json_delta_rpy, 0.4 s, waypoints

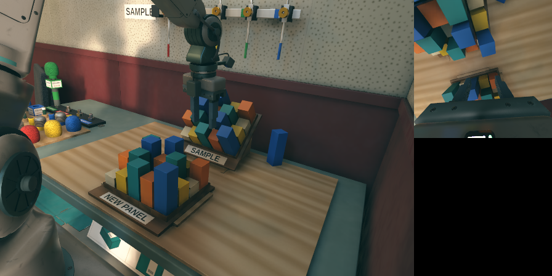R 555 35 192, 10 -2 -100, -19 -98 0, 54. Base. Camera 10 -317 408, 79 49 -38, 55 -83 7

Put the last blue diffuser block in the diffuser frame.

{"arm": {"position": {"x": 128.4, "y": -89.4, "z": -1.5}, "rotation": {"roll": -1.6, "pitch": -6.4, "yaw": -12.1}}, "base": {"forward": 0.1, "left": 0.0, "turn_left": 0.0}}
